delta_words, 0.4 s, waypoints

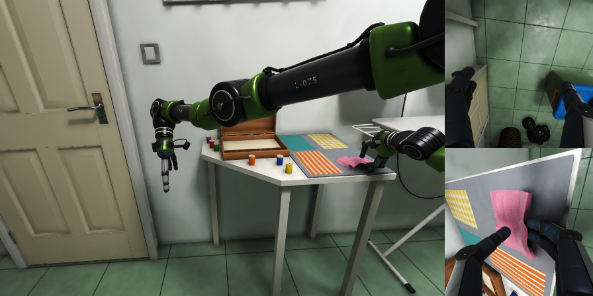R 548 384 741, -4 82 57, 6 57 -82, 25, tips 0 -22 145, 12 20 146, -12 21 146. L -205 382 662, 0 100 0, 7 0 -100, 126, tips 0 75 145, 12 -74 147, -12 -74 147. Base. Camera 1200, -1 39 92, 100 4 0

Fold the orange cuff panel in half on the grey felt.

R left 3 up 31 near 17 tipnear 5 open 3t500499500i500502500m500502500 L right 0 B500500500
